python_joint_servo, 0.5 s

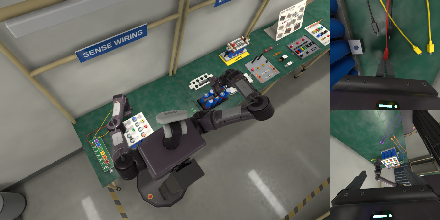R joints 32 147 -62 122 -19 68 46, 268 -421 447, 23 63 -74, -94 34 0, 110. L joints 61 -5 -86 23 -64 -13 17, 555 26 35, -1 -7 -100, 99 -10 0, 4. Torso joints 831. Base. Camera -115 204 1560, 33 -27 -91, -53 -85 7
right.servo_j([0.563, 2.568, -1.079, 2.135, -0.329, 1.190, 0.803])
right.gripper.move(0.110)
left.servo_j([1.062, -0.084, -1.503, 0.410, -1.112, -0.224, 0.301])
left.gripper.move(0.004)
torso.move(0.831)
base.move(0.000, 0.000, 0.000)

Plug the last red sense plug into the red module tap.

right.servo_j([0.564, 2.568, -1.079, 2.139, -0.329, 1.186, 0.803])
left.servo_j([1.032, -0.256, -1.012, 0.055, -0.946, -0.559, 0.009])
left.gripper.move(0.000)
torso.move(0.832)
